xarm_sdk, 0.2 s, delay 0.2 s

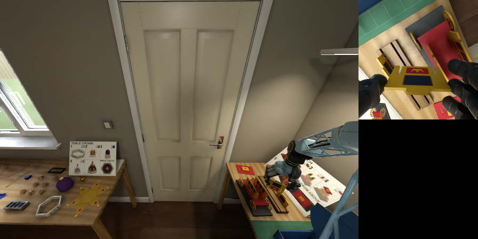R 651 -255 233, 1 3 -100, 31 95 3, 85, tips 0 -56 176, 30 48 178, 0 52 178, -30 48 178. Base. Camera 29 226 941, 85 23 -47, 25 -97 0
arm.set_servo_cartesian([651.2, -254.9, 232.6, 178.4, 0.0, 162.1])
arm.set_gripper_position(474)
arm.move_thumb(0.0, -55.8, 175.9)
arm.move_index(30.3, 48.3, 178.0)
arm.move_middle(0.0, 52.4, 178.4)
arm.move_ring(-30.3, 48.4, 178.1)
base.move(0.0, 0.0, 0.0)

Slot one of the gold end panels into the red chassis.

arm.set_servo_cartesian([643.7, -222.8, 252.5, 178.3, 0.1, 179.3])
arm.set_gripper_position(388)
arm.move_thumb(0.0, -53.5, 175.9)
arm.move_index(30.3, 47.9, 178.0)
arm.move_middle(0.0, 48.3, 178.2)
arm.move_ring(-30.3, 48.6, 178.0)
base.move(0.1, 0.0, 0.0)
